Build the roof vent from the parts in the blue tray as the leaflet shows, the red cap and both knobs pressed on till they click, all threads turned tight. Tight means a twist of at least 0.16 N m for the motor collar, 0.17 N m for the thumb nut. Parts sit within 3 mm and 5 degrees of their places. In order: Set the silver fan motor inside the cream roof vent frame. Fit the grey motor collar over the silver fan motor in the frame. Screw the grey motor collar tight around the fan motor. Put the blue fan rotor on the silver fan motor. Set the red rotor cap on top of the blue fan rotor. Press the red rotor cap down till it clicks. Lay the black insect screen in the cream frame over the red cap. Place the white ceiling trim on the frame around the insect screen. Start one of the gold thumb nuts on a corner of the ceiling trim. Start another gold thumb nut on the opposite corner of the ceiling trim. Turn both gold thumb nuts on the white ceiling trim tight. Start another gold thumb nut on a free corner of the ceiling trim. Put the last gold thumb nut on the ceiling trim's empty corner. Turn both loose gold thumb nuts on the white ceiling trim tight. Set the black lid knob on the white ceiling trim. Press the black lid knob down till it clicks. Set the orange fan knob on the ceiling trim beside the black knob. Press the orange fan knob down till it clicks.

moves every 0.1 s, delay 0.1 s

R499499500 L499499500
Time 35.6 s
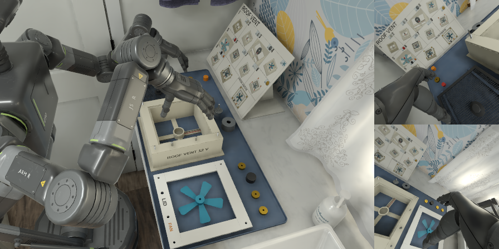C547 R498634389500600500599500514096t515488623i521606624m504606625r487607622l472604602e450619318 L484684500500600500401500486096t515512623i521394624m504394625r487393622l472396602e412694514

R498496500e502503501 L499495500
R498488500e506505506 L499488500e498488502
R498479500500500499500e508502510 L499479500500500499500e497478503
R498473500e508497512 L498473500e497472504
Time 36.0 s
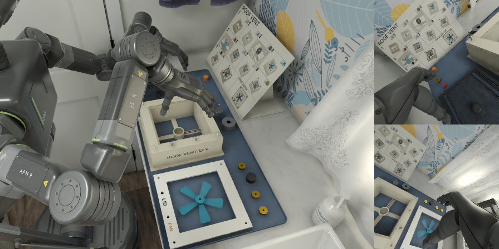C547 R497630389500600500599500514096t515488623i521606624m504606625r487607622l472604602e451620320 L485680501500600500401500486096t515512623i521394624m504394625r487393622l472396602e411689515

R498471500e507494513 L498472499e499471503
R499475500e506493512 L499475500e499473502
R500480500e505494511 L500479500e497476502
R500485500e504497509 L500485500e494479502
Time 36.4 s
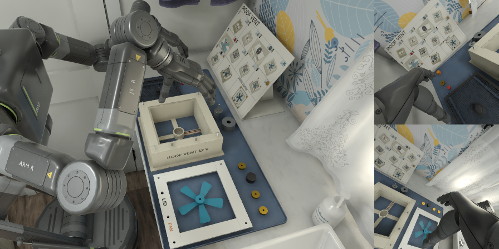C547 R497620389500600500599500514096t515488623i521606624m504606625r487607622l472604602e454617325 L484669500500600500401500486096t515512623i521394624m504394625r487393622l472396602e411678516

Re504503508 Le494486502
R499498499 L499498500500500501500
hold
L499498499
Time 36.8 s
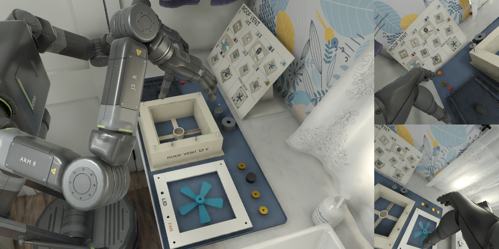C547 R498618389500600500599500514096t515488623i521606624m504606625r487607622l472604602e455618326 L485668501499600500401499486096t515512623i521394624m504394625r487393622l472396602e409674517

R499498500
R499499500500500501500
hold
R499499500500500500500 Li501500500r500508501l500501501
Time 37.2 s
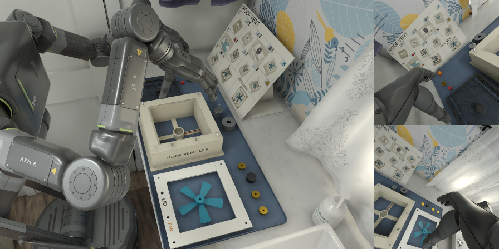C547 R498618389499600500599501514096t515488623i521606624m504606625r487607622l472604602e455618327 L484668500500600500401500486096t515512623i521394624m504394625r487393622l472396602e409675517

Li502500500m501500500r500538496l502520507
Lm502500500r502562471l505552498
R498498499 Li502500500r503551451l507561471
Lr503523453l505538452
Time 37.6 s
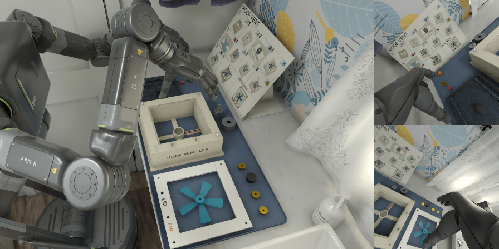C547 R498618389500600500599500514096t515488623i521606624m504606625r487607622l472604602e455618327 L484668500500600500401500486096t515512623i523395624m506394625r489456592l477450598e409675517

Ll502511465
Ll500499484
Lr500500498
Lr500500499
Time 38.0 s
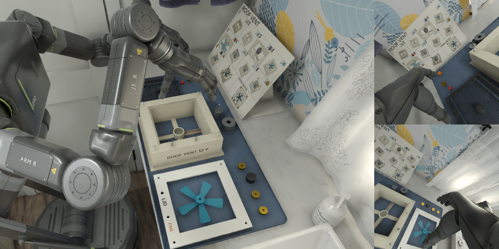C547 R497618389500600500599500514096t515488623i521606624m504606625r487607622l472604602e455618327 L484668500500600500401500486096t515512623i524395624m506394625r490460567l479461561e409675517

Ri501500500r500492501l500499501 Ll500500499
Ri502500500m501500500r500462496l502480507
Rm502500500r502438470l505448498
Ri502500500m502500500r503449450l507439471
Rr503477453l505462452
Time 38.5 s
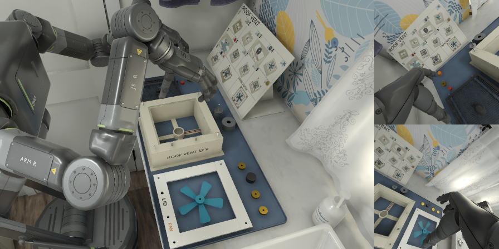C547 R497618389500600500599500514096t515488623i523605624m505606625r488551603l475562606e455618327 L484668500500600500401500486096t515512623i524395624m506394625r490460566l478461560e409675517

Rl502489465
Rr500500492l500501484
hold
Rr500500499 B500498504
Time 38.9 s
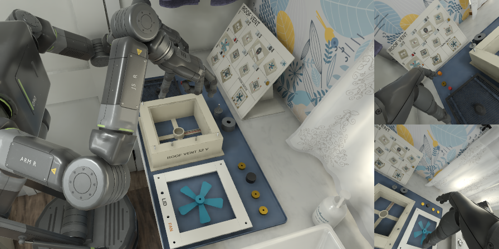C547 R497618389500600500599500514096t515488623i524605624m506606625r490540567l479539561e455618327 L484668500500600500401500486096t515512623i524395624m506394625r490460566l478461560e409675517

Rl500500499 B501491514
B503481529
R500500496 B505471543
B507462555
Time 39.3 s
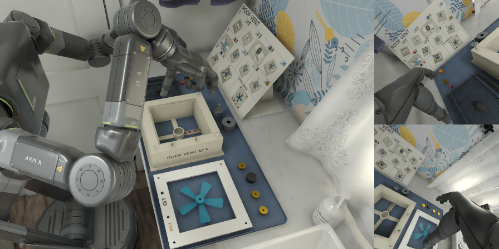C547 R500618393500600500598500520096t515488623i524605624m506606625r490540566l478539560e464618326 L480668503500600500402500480096t515512623i524395624m506394625r490460566l478461560e404674512

B508456564
B509453570
B509452572
B509454571
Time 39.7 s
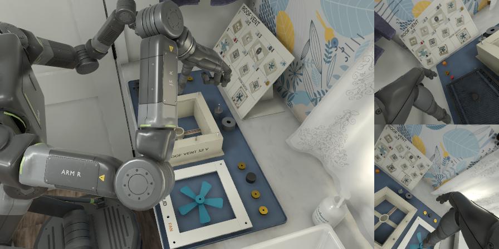C547 R510618399500600500592500539096t515488623i524605624m506606625r490540566l478539560e487618329 L469668503500600500408500461096t515512623i524395624m506394625r490460566l478461560e390674498

B508457566
B507461559
B506468547
B504478534
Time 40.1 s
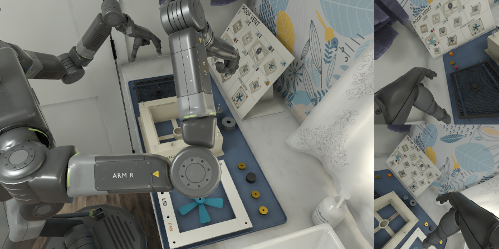C547 R517618409500600500583500555096t515488623i524605624m506606625r490540566l478539560e507618335 L457668503500600500417500444096t515512623i524395624m506394625r490460566l478461560e381675485

B502488519
hold
hold
hold
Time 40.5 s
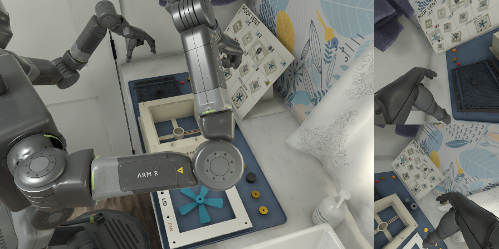C547 R518618412500600500580500559096t515488623i524605624m506606625r490540566l478539560e510618337 L454668504500600500420500440096t515512623i524395624m506394625r490460566l478461560e379675482

hold
hold
hold
hold
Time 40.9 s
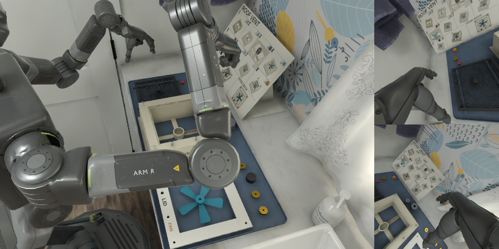C547 R518618412500600500580500559096t515488623i524605624m506606625r490540566l478539560e510618337 L453668504500600500420500441096t515512623i524395624m506394625r490460566l478461560e380675482

hold
L498499500
hold
R499500499t500502501i500495501m500498500
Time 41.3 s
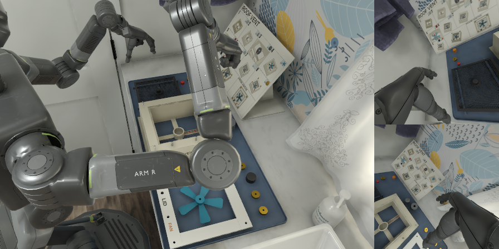C547 R518618412500600500580500559096t515488623i524605624m506606625r490540566l478539560e510618337 L453668504500600500420500440096t515512623i524395624m506394625r490460566l478461560e379675482

R501505503500498500500t500507501i500489501m500492500e500499498 L500499499
R502512507500496500500t500511501i500486501m500488500e500497494
R504522514500494500500t500513501i500488500m500488500e500498491 Le499499500
R505532520500492500500t500512500i500489500m500488500e501507494
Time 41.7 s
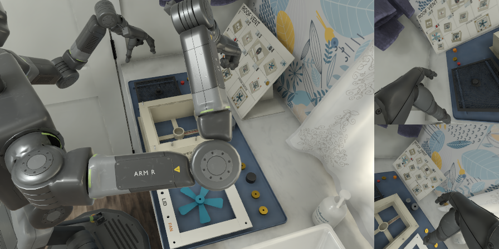C547 R519621414500600500578500562082t515497624i524592626m506596625r490540566l478539560e510617334 L454668504500600500420500441096t515512623i524395624m506394625r490460566l478461560e379674482

R508541525501489500500t500512500i500489500m500488500e501518502 L499499499e502501501
R509545529501487500500t500512500i500496500m500488500
R509547532501486500500t500505500i500495500m500495500
R509551531500487500500t500503500m500495500
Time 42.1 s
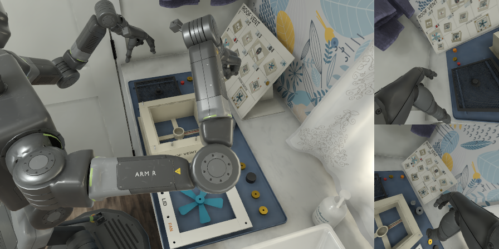C547 R522638425500600500567500574054t515512625i524581626m506581625r490540566l478539560e510626337 L454667504500600500420500440096t515512623i524395624m506394625r490460566l478461560e380674482

R509549531501487499500t500503500
R509549531501487499500t500508499i499496499m500495499r500500499l501500499
R509549530501486500500t500501500i500499500m500499500r499500500
R509549531501486500500t500499500i500501500
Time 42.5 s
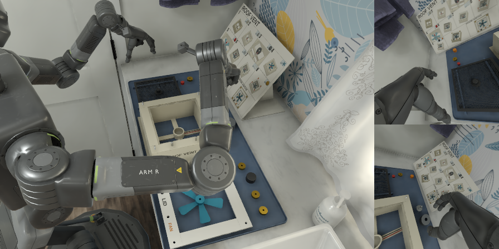C547 R526659439500600500552500585044t515518624i523576625m506577625r490540566l479539560e508636344 L454668504500600500420500441096t515512623i524395624m506394625r490460566l478461560e379675482

R508545528500488499500t500498500
R507540525500489499500
R505529519501492500500
R503520513501494500500
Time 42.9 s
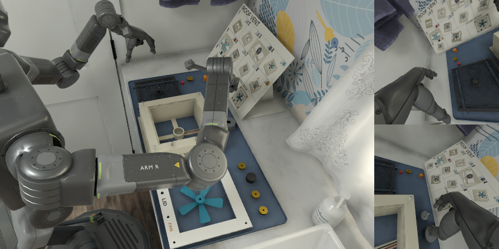C547 R530677450500600499537501593047t515516624i524578625m506577625r490540566l479539559e505643353 L454668504500600500420500440096t515512623i524395624m506394625r490460566l478461560e379675482

R501510506
hold
hold
hold
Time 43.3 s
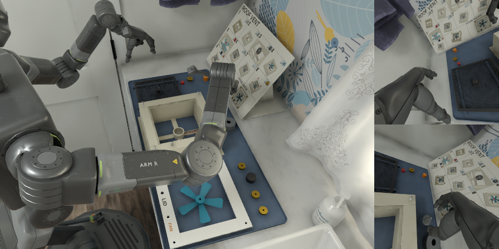C547 R530681453500600500533500594047t515516624i524578625m506577625r490540566l479539559e504644354 L453668504500600500420500440096t515512623i524395624m506394625r490460566l478461560e379675482

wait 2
R500498498
hold
R499498498
R499498499
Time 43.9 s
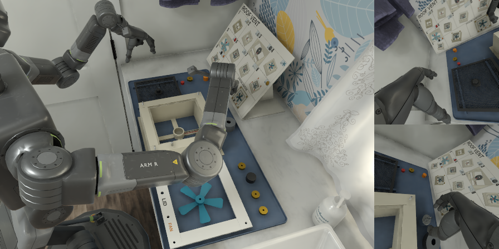C547 R530681452500600500533500594047t515516624i524578625m506577625r490540566l479539559e504644354 L453668504500600500420500440096t515512623i524395624m506394625r490460566l478461560e379675482

hold
hold
R500507499
R500517499
R500527499
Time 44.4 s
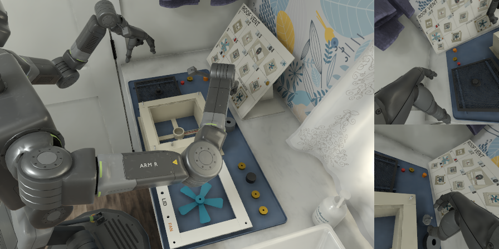C547 R530684452500600500534500594047t515516624i524578625m506577625r490540566l479539559e504646354 L453668504500600500420500440096t515512623i524395624m506394625r490460566l478461560e379675482

R500529499
R500524499
R499517499
R499508499
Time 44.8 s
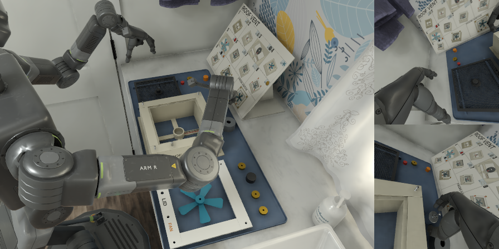C547 R531694452500600500534500594047t515516624i524578625m506577625r490540566l479539559e502651354 L454668504500600500420500440096t515512623i524395624m506394625r490460566l478461560e379675482

hold
hold
Rt500503500i500497500m500497500
Rt500505500i500495500m500495500
Ri500495500m500495500
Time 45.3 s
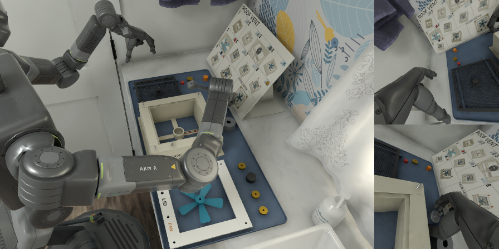C547 R530695452500600500534500594042t515518624i524575625m506575625r490540566l479539559e502651354 L453668504500600500420500441096t515512623i524395624m506394625r490460566l478461560e379675482

Rt500504500i500495500m500495500
Rt500504500i500495500m500495500
Ri500495500m500495500
Rt500504500i500495500m500495500
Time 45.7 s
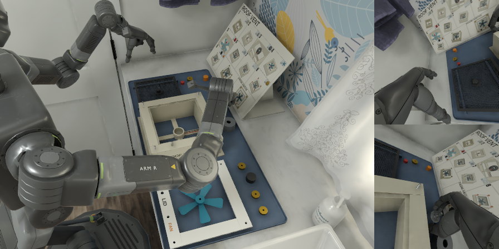C547 R530695452500600500534500594031t515523624i524569625m506568625r490540566l479539559e502651354 L453668504500600500420500440096t515512623i524395624m506394625r490460566l478461560e379675482

Rt500504500i500495500m500495500
Rt500501500i500494500m500497500
Rt500504499i500498499m500498499
Rt501514497i499495498m500494497r500501498l500500498
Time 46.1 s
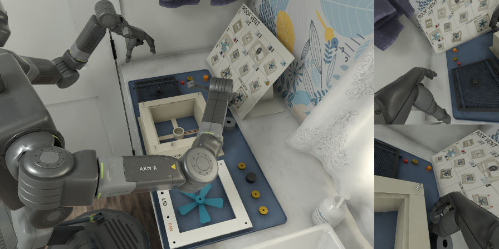C547 R530695452500600500534500594027t515523625i524565626m506565626r490540566l479539559e502651354 L453668504500600500420500440096t515512623i524395624m506394625r490460566l478461560e379675482

Rt502523494i498492497m500491496r501500497
R499497499t502523493i498490497m500490496l501500497
R499490499t502523493i498488497m500489496r500500497
R498481498r500500497l501501497
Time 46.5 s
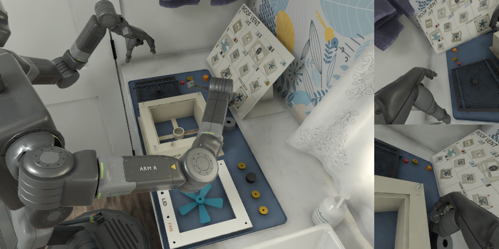C547 R530694452500600500534500594024t516526624i524566625m506565625r490540563l479539556e502651354 L454668504500600500420500440096t515512623i524395624m506394625r490460566l478461560e379675482

R495468496r500500497
R490458493r500500497l500500498
R485451490r500500497l500500498e509479490
R480451486500501500500
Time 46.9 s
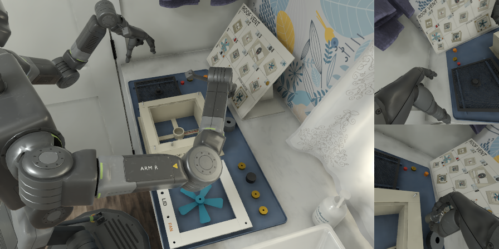C547 R527679450500600500534500594024t516526624i524565626m506565625r491540559l479540553e505645351 L453668504500600500420500441096t515512623i524395624m506394625r490460566l478461560e379675482

R469464479500502500500
R460481473500503500500r499501499l500501499
R455499470500503500500
R455509470500503500500
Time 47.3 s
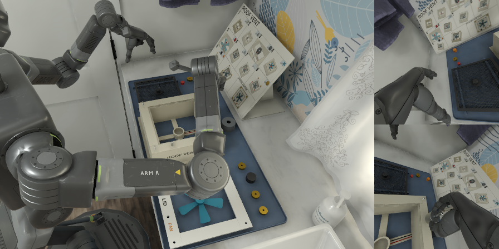C547 R512670440501600501537499593024t516526624i524565626m506565625r490541557l479541552e507643341 L453668504500600500420500440096t515512623i524395624m506394625r490460566l478461560e379675482

R458521473499503501500t501522493r500501499l500501499
R462529475499502501500e496516480
R468530480500502501500e495515483
R474525483r500502499
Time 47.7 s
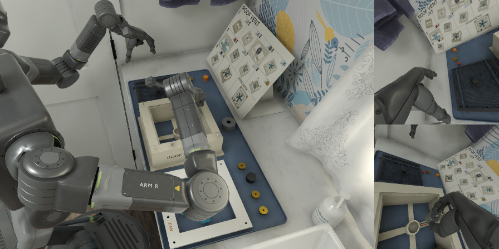C547 R497680430501600500541499591024t515526624i524565626m506565625r490541557l478542551e506650333 L453668504500600500420500440096t515512623i524395624m506394625r490460566l478461560e379674482

R483520489
R490515493
R496508497499500500500
hold
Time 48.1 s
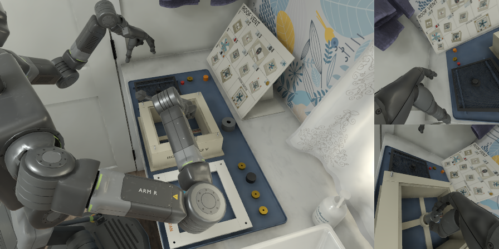C547 R492687427500600500541500591024t515526624i524565626m506565625r490543556l478542551e505653330 L454668504500600500420500441096t515512623i524395624m506394625r490460566l478461560e379674482

hold
hold
R499503500502500499500
R499507500503500499500
R499509499502500499500
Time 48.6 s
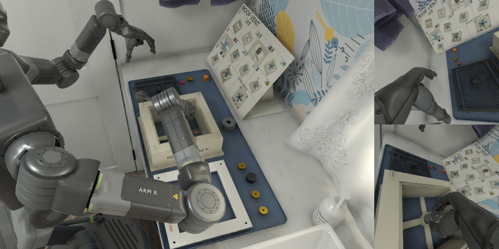C547 R492688427501600501541498591024t515526624i524565626m506565625r490543556l478542551e504654329 L454668504500600500420500441096t515512623i524395624m506394625r490460566l478461560e379674482

R499508499
R499507499
R499506500
R499506500
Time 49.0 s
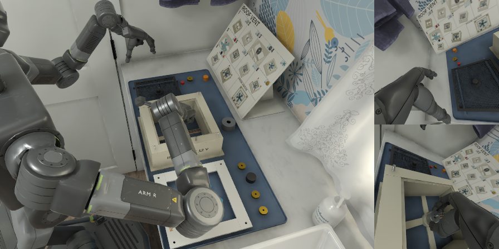C547 R492692427502600502541497591024t515526624i524565626m506565625r490543556l478542551e503656328 L454668504500600500420500441096t515512623i524395624m506394625r490460566l478461560e379674482

R499505499
R500503499
hold
R499500499
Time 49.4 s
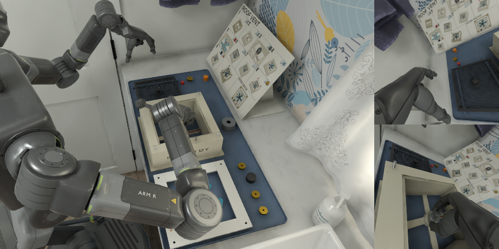C547 R492694428501600503541497591024t515526624i524565626m506565625r490543556l478542551e503657328 L454668504500600500420500440096t515512623i524395624m506394625r490460566l478461560e379674482

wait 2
Rt501511497i499494498m500494498
Rt501500500i500500501m500499500
Rt500499500i500501500m500501500
Rt500499500i500502500m500502500
Rt500499500m500502500
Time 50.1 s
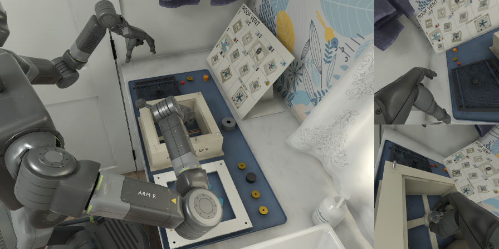C547 R492694428501600502541497591028t515524624i524567626m506567626r490543556l478542551e503657328 L454668504500600500420500441096t515512623i524395624m506394625r490460566l478461560e379674482

Rt500498500i500503500m500502500
Rt500492500i500508499m500510499r500499504l500499503
Rt500487500i500513499m500514499
Rt500485500i500515500m500516500r500498507l501498506
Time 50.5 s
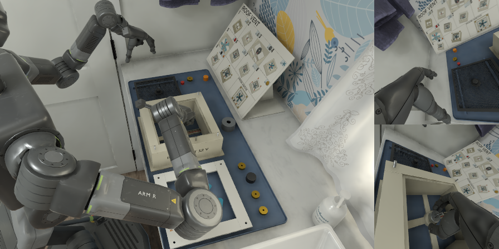C547 R492694428501600502541497591045t515516624i524576625m506577625r490542559l478541553e503657328 L453668504500600500420500441096t515512623i524395624m506394625r490460566l478461560e379674482

Rt500491500m500510500
Ri500505500r500500503l500500503
Rm500501500r500500502l500500502
Rr500500502
hold
Rl500500501
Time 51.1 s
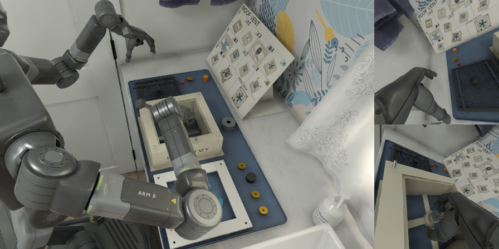C547 R492694428501600502541497591064t515507624i524586625m506586625r490541565l478539559e503657328 L453668504500600500420500440096t515512623i524395624m506394625r490460566l478461560e379674482

Rr500499501
R501495500
R503489500500499500500
R509479501500497500500
R517470503500494500500
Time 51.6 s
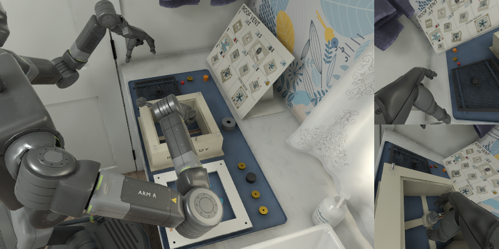C547 R494690428501600502539497592064t515507624i524586625m506586625r490540566l478539560e504655329 L453668504500600500420500440096t515512623i524395624m506394625r490460566l478461560e379674482

R527464505500490500500
R537461507499486500500
R546469509499482500500
R554482512499479500500
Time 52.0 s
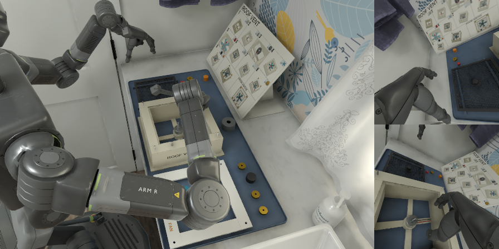C547 R508676431501600501522499598064t515507624i524586625m506586625r490540566l478539560e507645330 L453668504500600500420500440096t515512623i524395624m506394625r490460566l478461560e379674482

R557500512499478500500
R554514511500479500500
R547524509500482500500
R537528507500486500500
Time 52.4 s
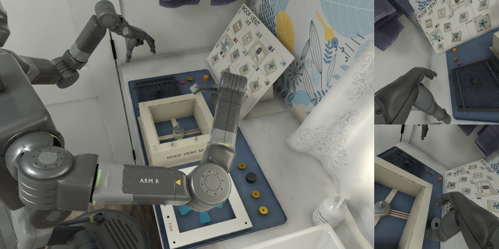C547 R530680436499600500493500600064t515507624i524586625m506586625r490540566l478539560e507644341 L454668504500600500420500440096t515512623i524395624m506394625r490460566l478461560e379674482

R526525505500490499500
R517519502500494499500
R510511500500496499500
hold
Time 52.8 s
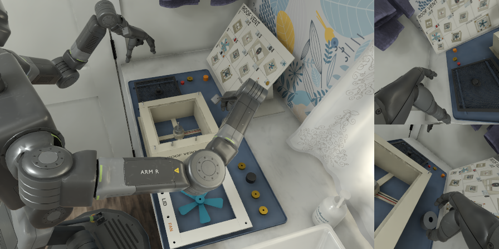C547 R538689438499600500482500598064t515507624i524586625m506586625r490540566l478539560e505646349 L454668504500600500420500440096t515512623i524395624m506394625r490460566l478461560e379674482

hold
R499499500
hold
R499500499
R500504499
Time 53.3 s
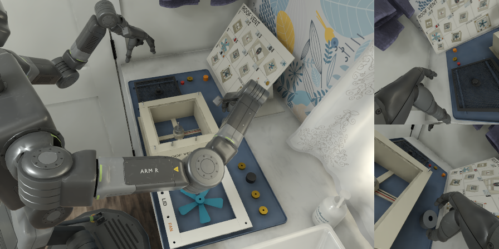C547 R539689438500600500482500598064t515507624i524586625m506586625r490540566l478539560e505646350 L453668504500600500420500440096t515512623i524395624m506394625r490460566l478461560e379674482

R500510499
R500515499
R500516499
R500514499
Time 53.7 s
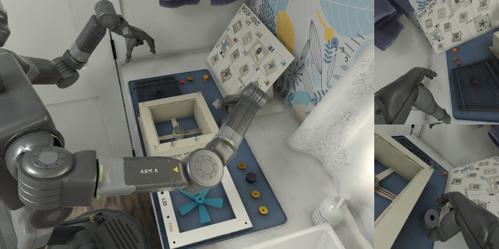C547 R539694438500600500482500598064t515507624i524586625m506586625r490540566l478539560e504648351 L453668504500600500420500440096t515512623i524395624m506394625r490460566l478461560e379674482

R499509499500500499500
R499505499
hold
hold
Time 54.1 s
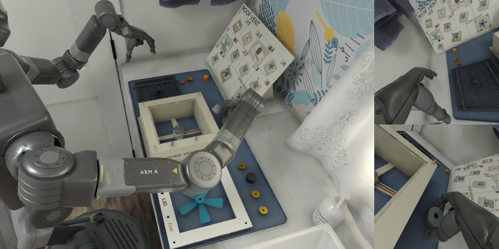C547 R539698438500600500482500598064t515507624i524586625m506586625r490540566l478539560e503649351 L454668504500600500420500440096t515512623i524395624m506394625r490460566l478461560e379674482

hold
Rt500505500i500495500m500495500
hold
Rt500505500i500495500m500495500
Rt500504500i500495500m500495500
